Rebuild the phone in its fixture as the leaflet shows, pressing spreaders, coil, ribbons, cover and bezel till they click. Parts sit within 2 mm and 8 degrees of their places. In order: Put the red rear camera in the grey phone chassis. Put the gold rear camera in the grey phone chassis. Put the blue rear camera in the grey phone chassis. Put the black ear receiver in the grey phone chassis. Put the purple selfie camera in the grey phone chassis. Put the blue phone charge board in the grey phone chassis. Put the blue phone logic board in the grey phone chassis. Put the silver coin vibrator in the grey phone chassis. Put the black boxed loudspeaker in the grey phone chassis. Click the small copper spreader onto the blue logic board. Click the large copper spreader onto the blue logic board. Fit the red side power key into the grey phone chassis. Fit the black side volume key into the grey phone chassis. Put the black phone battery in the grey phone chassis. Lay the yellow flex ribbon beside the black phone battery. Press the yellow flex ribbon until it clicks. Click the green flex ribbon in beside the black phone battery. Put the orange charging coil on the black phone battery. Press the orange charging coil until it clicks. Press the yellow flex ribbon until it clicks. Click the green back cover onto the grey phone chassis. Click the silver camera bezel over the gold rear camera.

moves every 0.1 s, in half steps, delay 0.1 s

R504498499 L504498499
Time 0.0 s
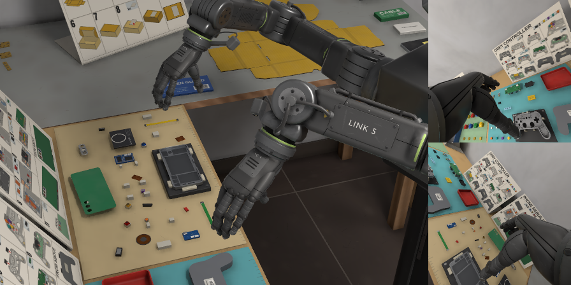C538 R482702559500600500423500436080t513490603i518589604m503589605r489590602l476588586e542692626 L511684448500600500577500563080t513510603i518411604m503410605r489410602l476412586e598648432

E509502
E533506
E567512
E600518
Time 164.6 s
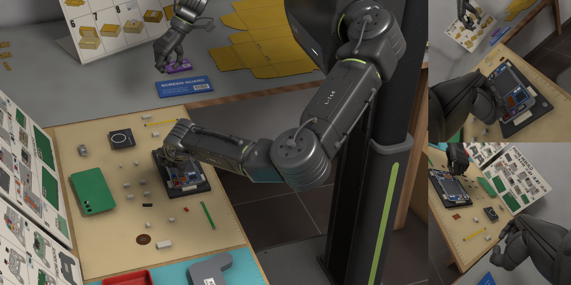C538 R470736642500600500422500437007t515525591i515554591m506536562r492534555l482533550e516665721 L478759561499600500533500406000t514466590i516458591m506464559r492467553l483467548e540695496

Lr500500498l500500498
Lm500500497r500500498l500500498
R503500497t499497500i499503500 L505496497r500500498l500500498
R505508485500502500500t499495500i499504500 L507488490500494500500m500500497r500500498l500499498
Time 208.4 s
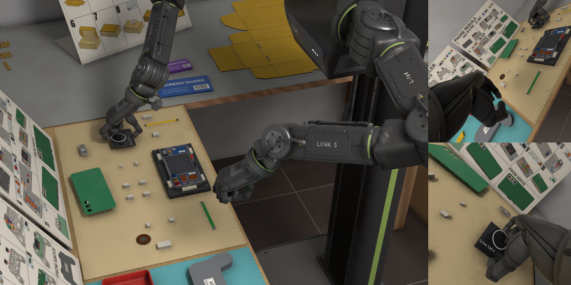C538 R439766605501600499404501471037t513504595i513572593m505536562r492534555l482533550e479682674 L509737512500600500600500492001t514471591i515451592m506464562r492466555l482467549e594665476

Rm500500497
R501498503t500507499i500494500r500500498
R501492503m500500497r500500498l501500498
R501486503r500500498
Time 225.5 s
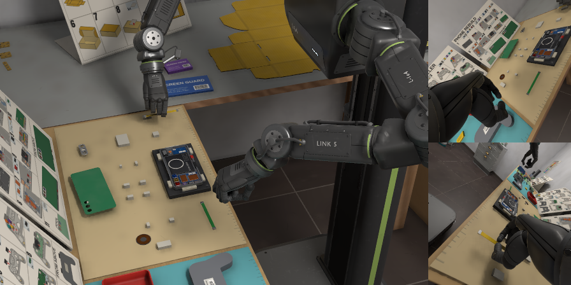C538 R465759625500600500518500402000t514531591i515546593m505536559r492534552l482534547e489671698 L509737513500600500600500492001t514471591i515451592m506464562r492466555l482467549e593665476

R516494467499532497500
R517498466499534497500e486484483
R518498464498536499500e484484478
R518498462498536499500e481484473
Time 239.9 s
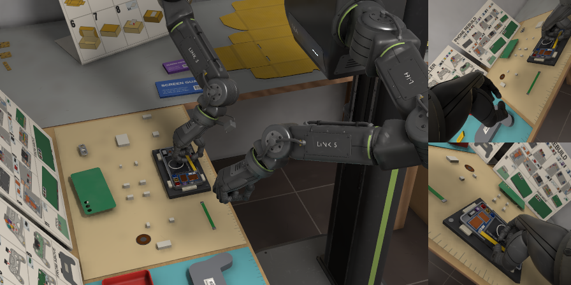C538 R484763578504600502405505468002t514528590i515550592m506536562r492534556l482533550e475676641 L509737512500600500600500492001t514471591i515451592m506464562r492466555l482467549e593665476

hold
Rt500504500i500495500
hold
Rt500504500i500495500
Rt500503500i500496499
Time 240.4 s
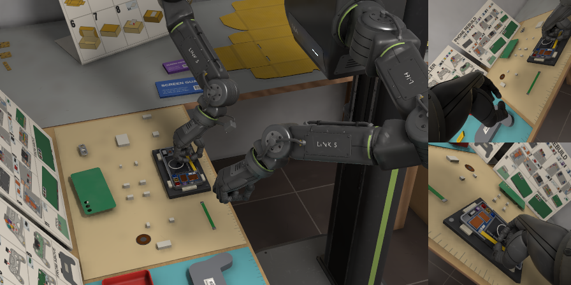C538 R484763578504600502405505468000t514532590i516545592m506536562r492534556l482533550e475676641 L509737512500600500600500492001t514471591i515451592m506464562r492466555l482467549e593665476

R501498503t500503500
R501494503t500503500
R501488503t500499500i500499500
R501486503t501501499i501497499m500500499r500500499l500500499
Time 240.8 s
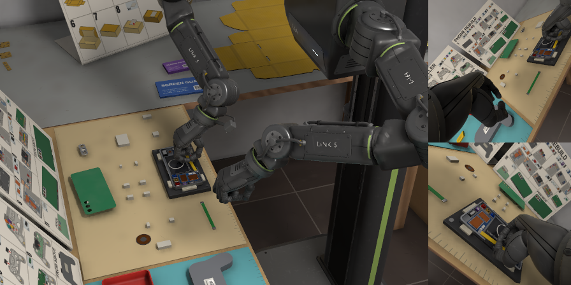C538 R484762578504600502405505468000t514534591i516544592m506536562r492534556l482533550e475675641 L509737512500600500600500492001t514471591i515451592m506464562r492466555l482467549e593665476

R501486503m500500498r500500498l500500498
Ri500498499m500500498
Rt500502499i500498499m500500498r500500498
Rm500500498l501501499
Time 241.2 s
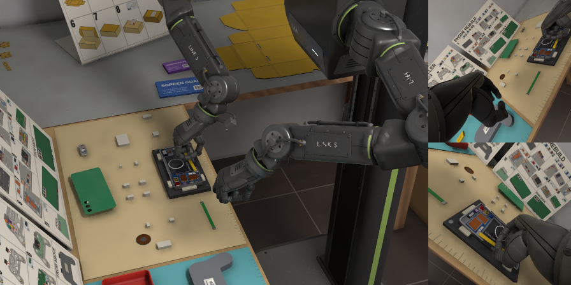C538 R484761578504600502405505468000t515533590i516543592m506536560r492534553l482533548e475674641 L509737512500600500600500492001t514471591i515451592m506464562r492466555l482467549e593665476

Rr499501498
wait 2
Rt500500499i500501499m500500501r500500501
Rt500497500i499505500m500500502r500500502l500500501
Rt500495500i499508500l500499502
Rm499500502r500500502l500499502
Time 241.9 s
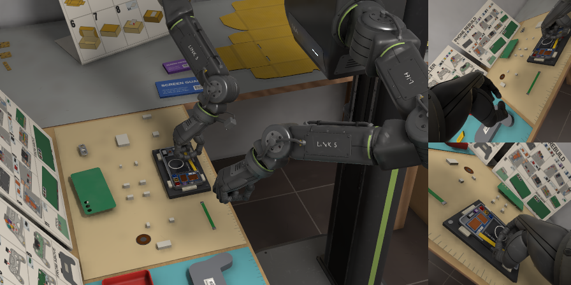C538 R484761578504600502405505468000t514532590i516546591m506536560r491534553l482534548e475674641 L509737512500600500600500492001t514471591i515451592m506464562r492466555l482467549e593665476

Rm499500502l500499502
R501498503r500500501
R501490503r500500501e499488497
R499482504
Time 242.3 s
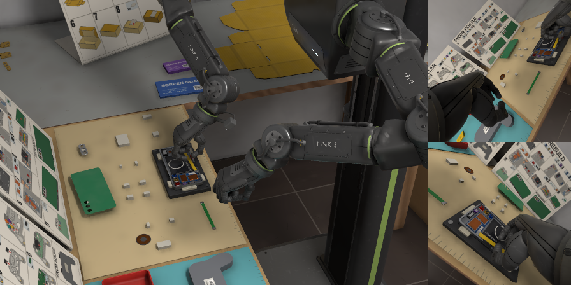C538 R484761578504600502405505468002t514528590i515551591m505536562r492534555l482533550e475674641 L509737512500600500600500492001t514471591i515451592m506464562r492466555l482467549e593665476

R499480510498500506500
R499484516495500509500
R499490516495500509500
hold
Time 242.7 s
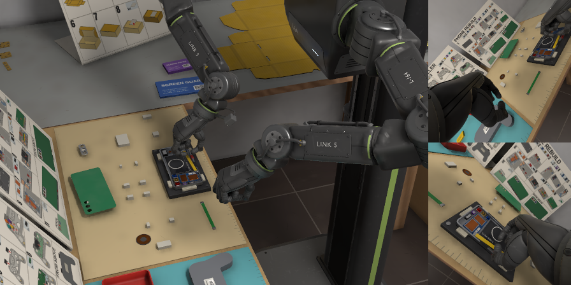C538 R484758579501600501405501468002t514528590i515551591m505536562r492534555l482533550e474672643 L509737512500600500600500492001t514471591i515451592m506464562r492466555l482467549e593665476

hold
hold
hold
R503504497501500498500i500499500
R504510493502498494500
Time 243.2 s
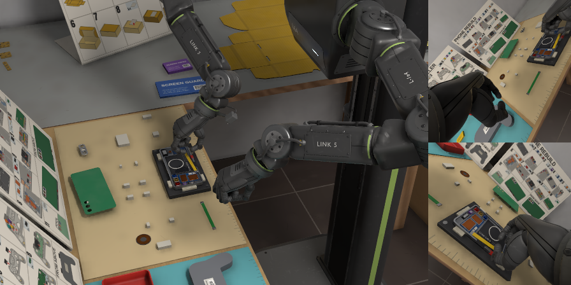C538 R484758580500600500405500468002t514528590i515551591m505536562r492534555l482533550e474672643 L509737512500600500600500492001t514471591i515451592m506464562r492466555l482467549e593665476

R505516491502498492500
R505518491502498492500
R502514492502498494500
R503510497
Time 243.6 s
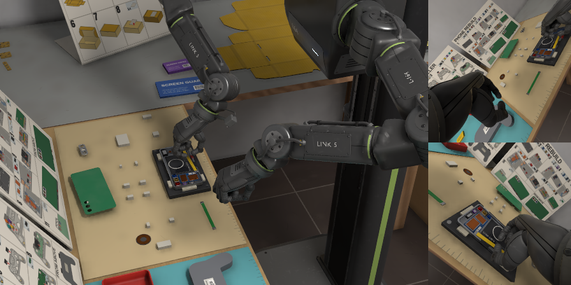C538 R484760578504600501406504467002t514528590i515550591m505536562r492534555l482533550e475674641 L509737512500600500600500492001t514471591i515451592m506464562r492466555l482467549e593665476

R502508501
R501506503
hold
hold
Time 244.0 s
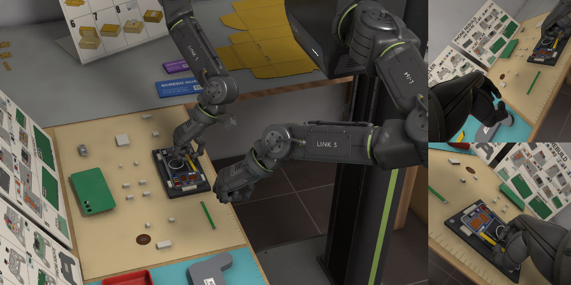C538 R484762577505600502406505467002t514528590i515550591m505536562r492534555l482533550e475675641 L509737512500600500600500492001t514471591i515451592m506464562r492466555l482467549e593665476

hold
R501502503
R501504503
R501506503
R501506503
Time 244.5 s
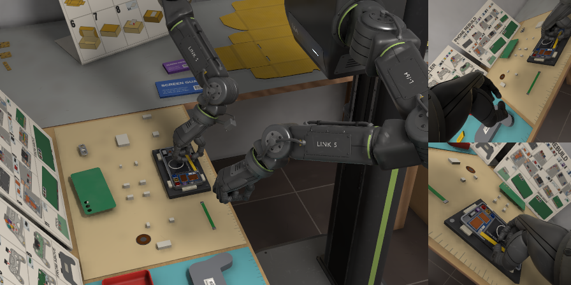C538 R484762577505600502406505467002t514528590i515550591m505536562r492534555l482533550e475675641 L509737512500600500600500492001t514471591i515451592m506464562r492466555l482467549e593665476

hold
hold
hold
Rt500504500i500495500
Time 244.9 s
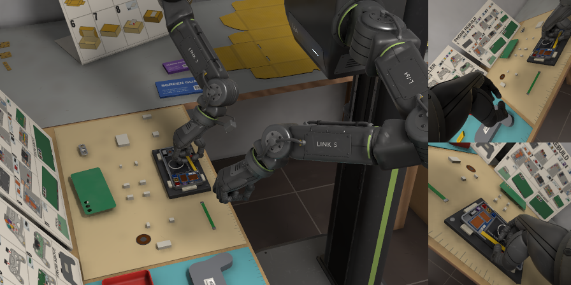C538 R484763577505600502406505467002t514528590i515550591m505536562r492534555l482533550e475676641 L509737512500600500600500492001t514471591i515451592m506464562r492466555l482467549e593665476

hold
Rt500504500i500495500
Rt500503501i500495500
Rt500503500
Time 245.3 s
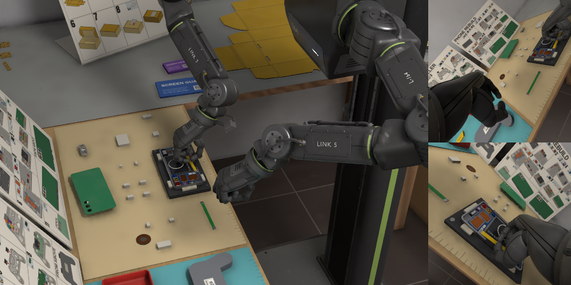C538 R484763577505600502406505467000t514533590i516545592m505536562r492534555l482533550e475676641 L509737512500600500600500492001t514471591i515451592m506464562r492466555l482467549e593665476

Rt500503500i500500499
R501496503t500500499i500498498
R501492504t501500499i501497498m500501499r500500498l500501499e499490496
R501488504t501501499m500500498l501500498
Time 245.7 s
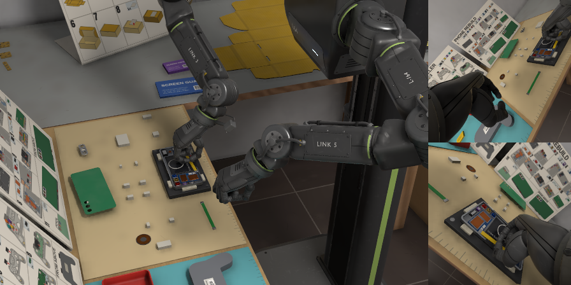C538 R484763577505600502406505467000t514534590i516544591m505536562r492534555l482533550e475675641 L509737512500600500600500492001t514471591i515451592m506464562r492466555l482467549e593665476

R501484503m500500498r500500497l501500498
R501486503i500498499m500500498l500500498
Rm500500498
R501496503
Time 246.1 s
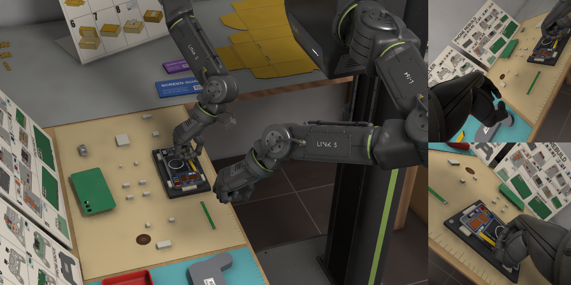C538 R484761578505600501406505467000t515534590i516543591m505536559r492534552l482533547e475674641 L509737512500600500600500492001t514471591i515451592m506464562r492466555l482467549e593665476

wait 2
Rt500501500i500499500
Rt500498500i500502500m500500502r500500501l501500501
Rt500495500i499506500r500500502
Rt500495500i499507500l500500501
Rm500500502r500500502l500500502
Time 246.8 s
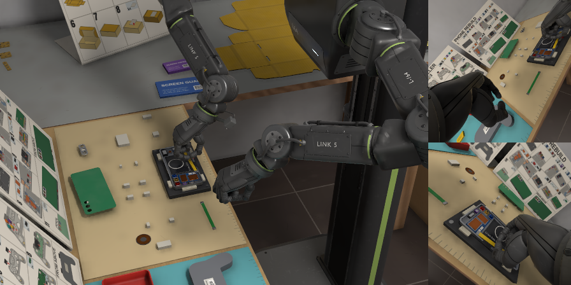C538 R484761578505600502406505467000t515531590i516547591m505536560r492534553l482533548e475673641 L509737512500600500600500492001t514471591i515451592m506464562r492466555l482467549e593665476

Rr500500502
R501494503m500500502
R501486504
R500482508499500504500
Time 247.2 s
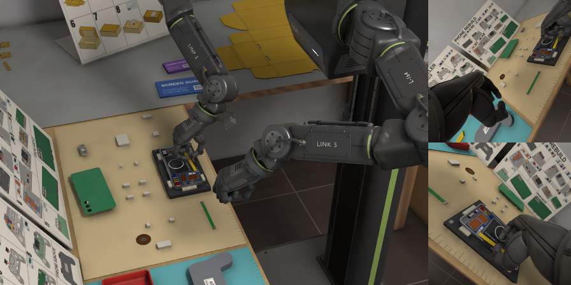C538 R484760578505600502406505467002t515528590i515551592m505536562r492534555l482533550e475673641 L509737512500600500600500492001t514471591i515451592m506464562r492466555l482467549e593665476

R498482514497500510500
R497488516497500510500
R498492512498500508500
hold
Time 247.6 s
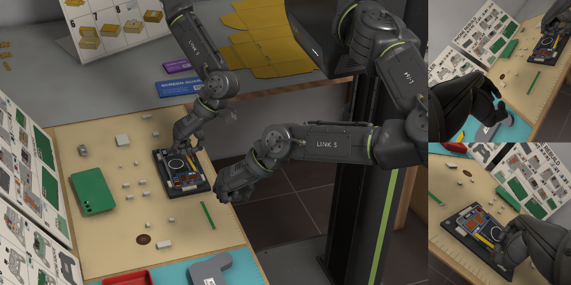C538 R484758579501600500406501467003t515528590i515551592m505536563r492534556l482533550e474672643 L509737512500600500600500492001t514471591i515451592m506464562r492466555l482467549e593665476

hold
R501500503
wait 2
R503504499501500498500
R504510493502500494500
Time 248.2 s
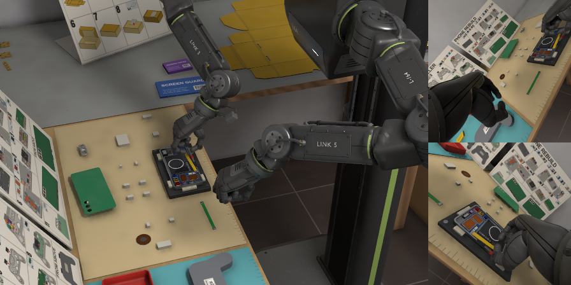C538 R483758580500600500406500467003t515528590i515551592m505536563r492534556l482533550e474672643 L509737512500600500600500492001t514471591i515451592m506464562r492466555l482467549e593665476

R505514489502500492500
R505516489502500492500
R504514493502500494500
R503510499
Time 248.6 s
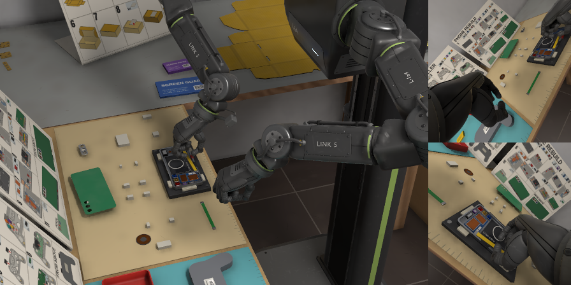C538 R484760578504600502406504467003t515528590i515551592m505536563r492534556l482533550e475674641 L509737512500600500600500492001t514471591i515451592m506464562r492466555l482467549e593665476

R501508503
R501506503e502502494
R501504503e500496494
Re500496494
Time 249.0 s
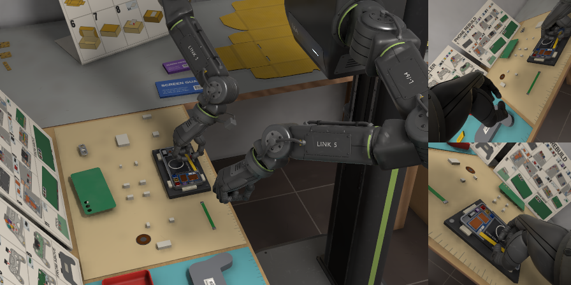C538 R484762578505600502406505467003t515528590i515551592m505536563r492534556l482533550e475674641 L509737512500600500600500492001t514471591i515451592m506464562r492466555l482467549e593665476

hold
hold
hold
R501502503
R501504503
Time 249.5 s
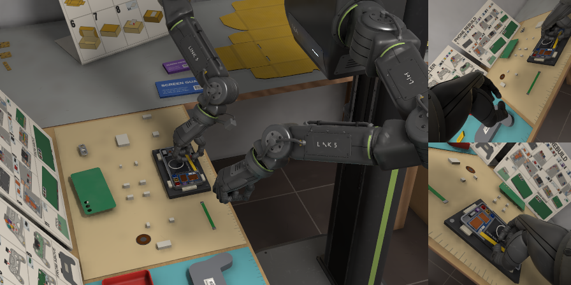C538 R484762577505600502406505467003t515528590i515551592m505536563r492534556l482533550e475674640 L509737512500600500600500492001t514471591i515451592m506464562r492466555l482467549e593665476

R503504503
R503504503
hold
R501502503
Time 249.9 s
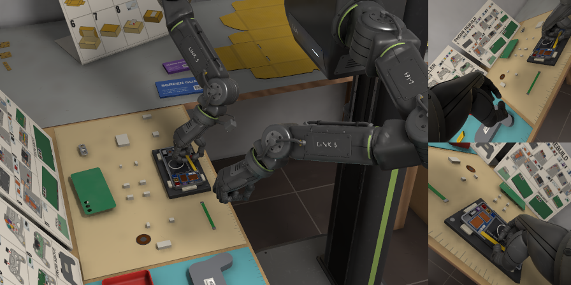C538 R485763578505600502406505467003t515528590i515551592m505536563r492534556l482533550e475675640 L509737512500600500600500492001t514471591i515451592m506464562r492466555l482467549e593665476

hold
Rt500505500i501495500
hold
Ri501495500
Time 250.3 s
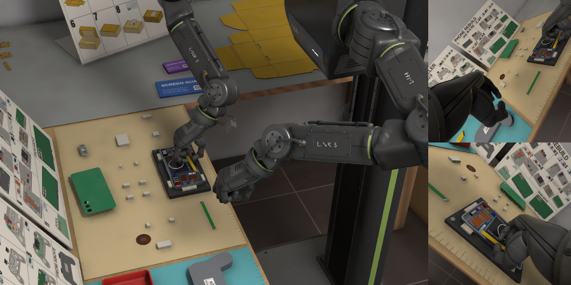C538 R485763578505600502406505467000t515531590i516547592m505536563r492534556l482533550e475675640 L509737512500600500600500492001t514471591i515451592m506464562r492466555l482467549e593665476

Rt500503500i500495499
Rt500503500
Rt500503500i500501500
R501496503t500500499i500499500
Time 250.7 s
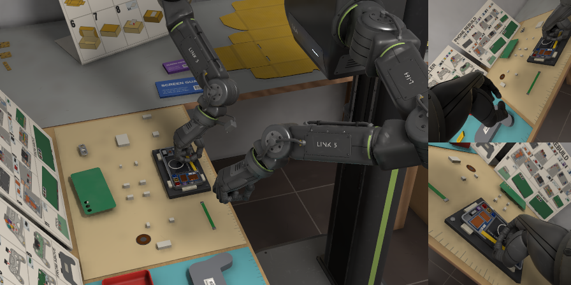C538 R484763578505600502406505467000t515534591i516545592m505536563r492534556l482533550e475675640 L509737512500600500600500492001t514471591i515451592m506464562r492466555l482467549e593665476

R501492503t500501499i500497499m500500498r500500498l500500499
R501486503l500500498
R501484503m500500497r500500498
R501486504r500500498l500500498
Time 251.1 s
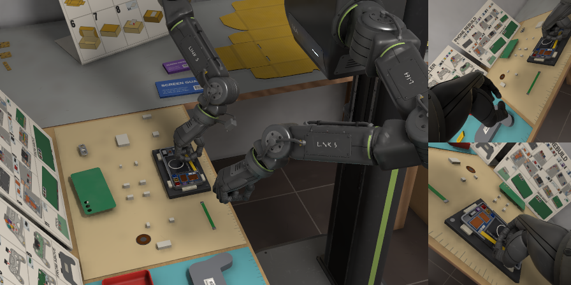C538 R485761578505600502406505467000t515534590i516544592m505536560r492534554l482533548e475674641 L509737512500600500600500492001t514471591i515451592m506464562r492466555l482467549e593665476

Rm500500498r500501498
hold
hold
hold
R499500502499506497500
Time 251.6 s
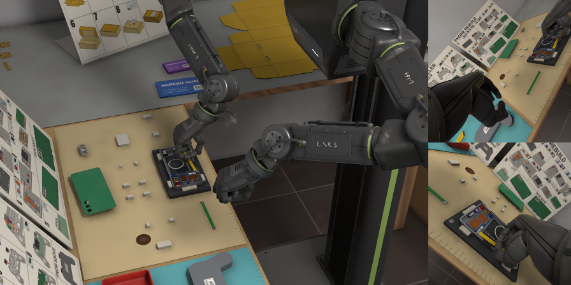C538 R484760578505600502406505467000t515534590i516543592m505536558r492535552l482533547e475673641 L509737512500600500600500492001t514471591i515451592m506464562r492466555l482467549e593665476

R499500502496514492500
R497502503495518488500
R497502503495520488500
R497506503497514491500
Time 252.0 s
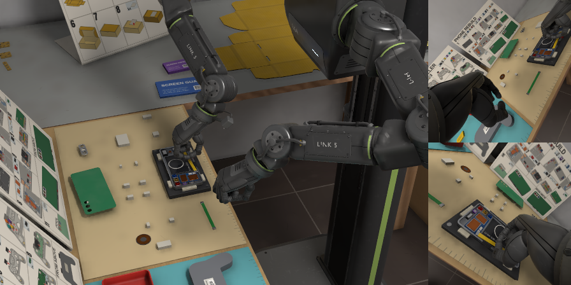C538 R484761578510600499404509475000t515534590i516543592m505536558r492535552l482533547e475675643 L509737512500600500600500492001t514471591i515451592m506464562r492466555l482467549e593665476

R497506501497510495500
R499506502
hold
hold
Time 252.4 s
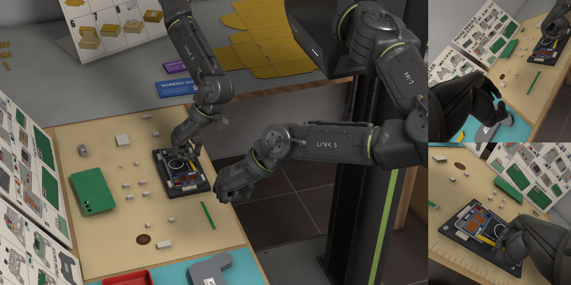C538 R484762578512599498403511479000t515534590i516543592m505536558r492535552l482533547e475676643 L509737512500600500600500492001t514471591i515451592m506464562r492466555l482467549e593665476

hold
R501488503
R501478503t500499500i500502500m500500501r500500501e497482501
R499470502t500493501i499508500m500500502r500500502l501500501e496472501
R501468503t500490501i499511500l501499502e496472499
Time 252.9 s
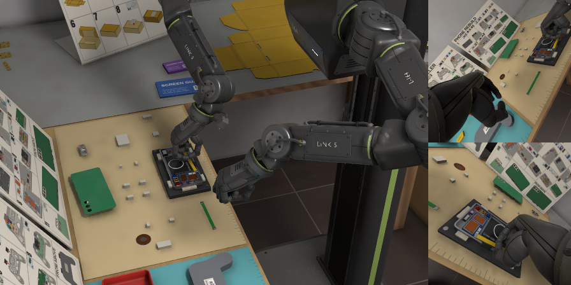C538 R484760578512599498403511479000t514533590i516545592m505536559r492535552l482533547e474674643 L509737512500600500600500492001t514471591i515451592m506464562r492466555l482467549e593665476

R501468503t500491501i499510500m500500502r500500502e496478505
R501468503t500495500m500500502e497478503
Rt500498499l500500501e498488508
R501488503r500499501
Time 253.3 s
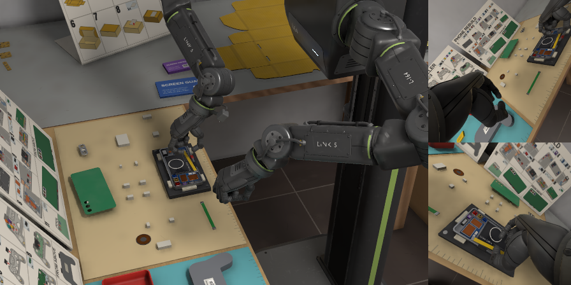C538 R484755578512599498403511479009t514524591i515556592m505536562r492534554l482532549e474670644 L509737512500600500600500492001t514471591i515451592m506464562r492466555l482467549e593665476

Rl500501501
hold
hold
R507502492501500504500t500505500i500495500
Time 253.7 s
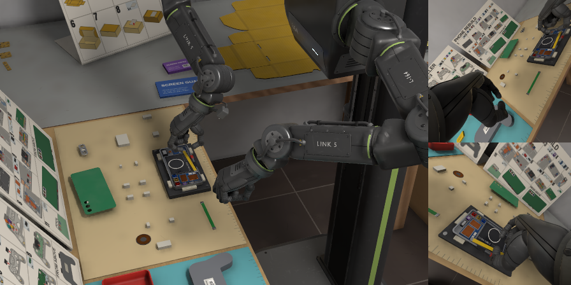C538 R484754578512599498403511479010t514523590i515556592m505536562r492534555l482533550e474670644 L509737512500600500600500492001t514471591i515451592m506464562r492466555l482467549e593665476

R513506479501500509500
R521514458502500515500i500495500
R527520446502500520500i501495500e519526418
R524526451503500518500i501495500
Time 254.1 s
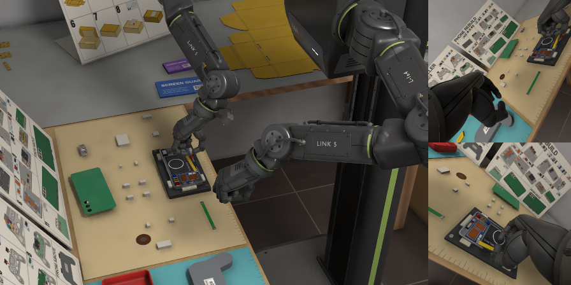C538 R486756572505600499402505479002t515528590i515550592m505536562r492534555l482533550e476673636 L509737512500600500600500492001t514471591i515451592m506464562r492466555l482467549e593665476

R519530466502500513500t500501500i501495500
R509524484t500502500i500495500
R506518495t500503500i500495499
Rt500504500
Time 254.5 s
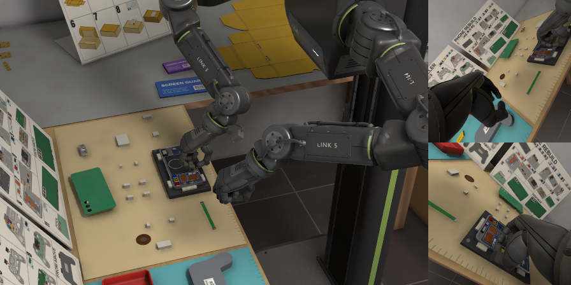C538 R488761567500600500402500479000t514530590i516544592m505536562r492534555l482533550e478677629 L509737512500600500600500492001t514471591i515451592m506464562r492466555l482467549e593665476

R501504503t500504500
Rt500504500i500499500
Rt500504500
Rt500501499i500498499
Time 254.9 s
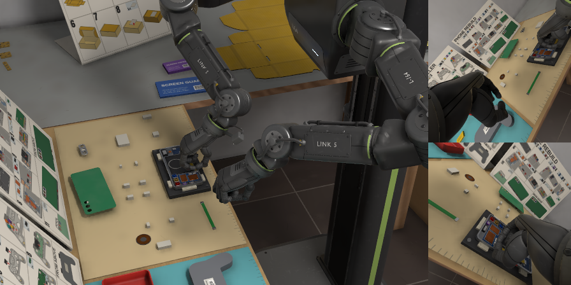C538 R488761567500600500402500479000t514534591i516543592m505536562r492534555l482533550e478678629 L509737512500600500600500492001t514471591i515451592m506464562r492466555l482467549e593665476

Rt501504497i501494497m500500499r500500499l500500499
R501500503t502508495i502491494m500500497r500500497l500500498
R501504503t502510494i502490493
R501506503i502491494m500500497r500500497l501500498
R501508503m500500497l501501498
R501508503r500500498
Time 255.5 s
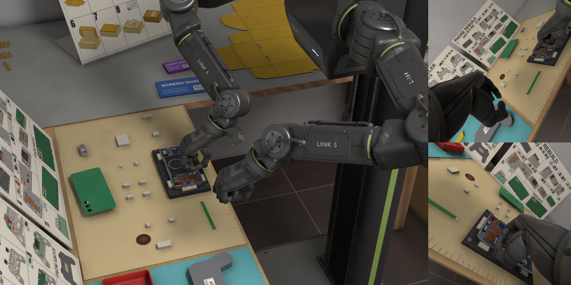C538 R488762568500600500402500479000t515534590i516542591m505536558r492534552l482533548e479678629 L509737512500600500600500492001t514471591i515451592m506464562r492466555l482467549e593665476

R501508503m500500497r500500498l500500498
R501506503500498500500r500500498l500500498
Rm500500498r500500498
R499500502500500500500m500501498r500501498l500500498
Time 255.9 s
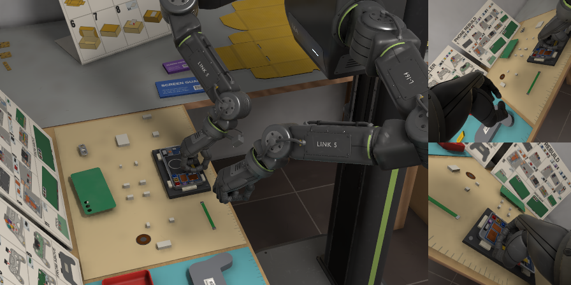C538 R488763568500600500402500479000t515534590i516542591m506536555r492534550l482534545e479679629 L509737512500600500600500492001t514471591i515451592m506464562r492466555l482467549e593665476

R497500503500506500500l500501498
R495500503500508500500
R496500501500510500500m500501499r499501499
R496498501500510500500
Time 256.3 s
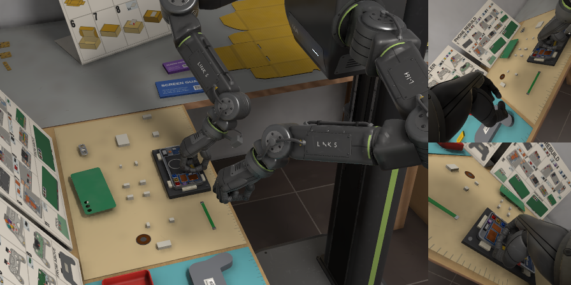C538 R487763568500600500402500481000t515534590i516542591m506537553r492534548l482535543e479680629 L509737512500600500600500492001t514471591i515451592m506464562r492466555l482467549e593665476

R497498501500510500500r500501499e503500490
R497500501500510500500r500501499e503498490
hold
R499494502
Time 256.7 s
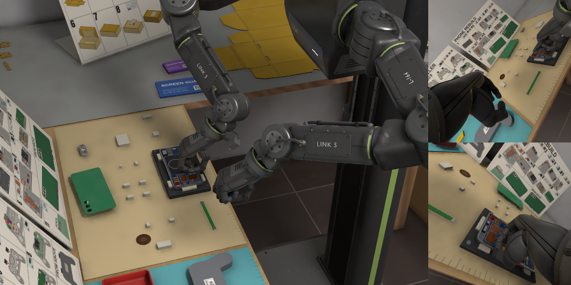C538 R487763567500600500401500487000t515534590i516542591m506538553r492536547l482535543e479680627 L509737512500600500600500492001t514471591i515451592m506464562r492466555l482467549e593665476

R501486504e496484499
R500480515e492476506
R494480532e488472519
R491482548
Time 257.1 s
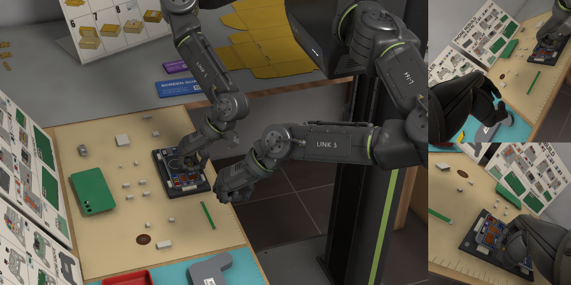C538 R486761568500600500401500488000t515534590i516542591m506538553r492536547l482535543e478677628 L509737512500600500600500492001t514471591i515451592m506464562r492466555l482467549e593665476

R490484558
R490486558
R493488550
R495492536
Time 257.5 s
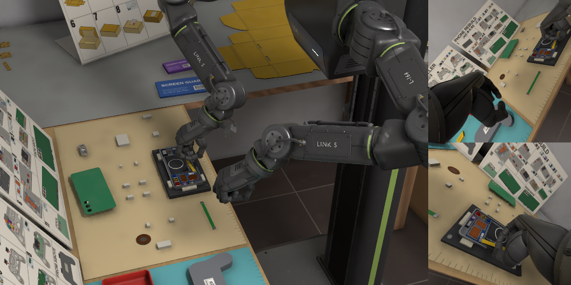C538 R484759577500600500401500488000t515534590i516542591m506538553r492536547l482535543e476674636 L509737512500600500600500492001t514471591i515451592m506464562r492466555l482467549e593665476

hold
hold
hold
hold
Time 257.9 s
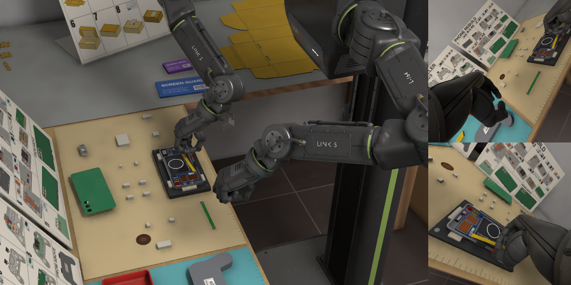C538 R484758580500600500401500488000t515534590i516542591m506538553r492536547l482535543e475673638 L509737512500600500600500492001t514471591i515451592m506464562r492466555l482467549e593665476

R501498503498486499500t501509495i501492495
R502498501495472496500t501508496i501493496e495480517
R502498501494460494500t501507496i501494496
R501498498494456492500t501507497
